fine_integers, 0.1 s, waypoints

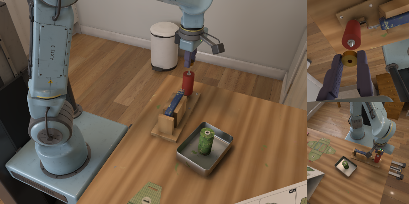R 371 285 971, -1 -1 -100, -13 -99 1, 23. Camera 559 -365 1419, -32 67 -67, 91 42 -1
37126,28470,97113,31266,-2096,-83,2273

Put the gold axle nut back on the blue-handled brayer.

37129,28469,94913,31268,-2113,-79,0
